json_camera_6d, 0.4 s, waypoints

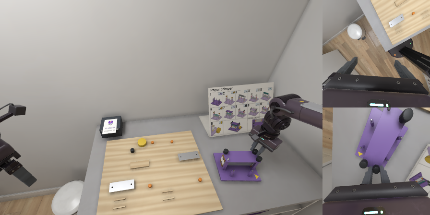R 452 206 723, 1 77 64, -51 -55 66, 21. L -386 168 404, 0 77 64, 89 29 -35, 110. Base. Camera 739, 0 -77 -64
{"right": {"position": [0.452, 0.206, 0.723], "rotation": [-0.859, 0.334, -0.388, -0.512, -0.550, 0.659], "gripper": 0.021}, "left": {"position": [-0.386, 0.168, 0.404], "rotation": [0.452, -0.571, 0.686, 0.892, 0.286, -0.350], "gripper": 0.110}, "base": [0.000, 0.000, 0.000]}

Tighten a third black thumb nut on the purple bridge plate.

{"right": {"position": [0.449, 0.207, 0.723], "rotation": [-0.912, -0.265, 0.314, 0.411, -0.584, 0.700], "gripper": 0.012}, "left": {"position": [-0.387, 0.168, 0.404], "rotation": [0.452, -0.571, 0.685, 0.892, 0.285, -0.351], "gripper": 0.110}, "base": [0.000, 0.000, 0.000]}
